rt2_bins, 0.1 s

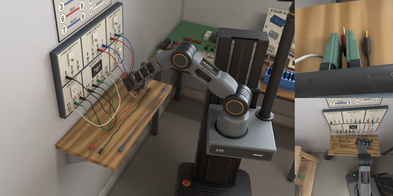R -222 -474 49, -83 17 -54, 20 98 1, 11. Base. Camera 1388 -236 1213, -78 -10 -62, -15 99 3

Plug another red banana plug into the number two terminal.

0 134 142 132 137 122 133 255 128 128 128
